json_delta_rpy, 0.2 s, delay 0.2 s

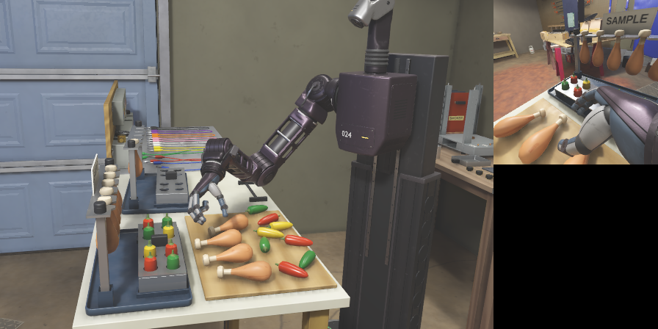R 575 -81 106, 7 67 -74, 99 -15 -5, 50, tips 12 8 105, 20 71 105, 5 70 105, -9 34 55, -18 33 50. Base. Camera 1250 766 535, -65 -71 -27, -74 67 2

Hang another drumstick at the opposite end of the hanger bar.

{"arm": {"position": {"x": -12.9, "y": 26.4, "z": -11.4}, "rotation": {"roll": -3.5, "pitch": -1.1, "yaw": 17.3}}}
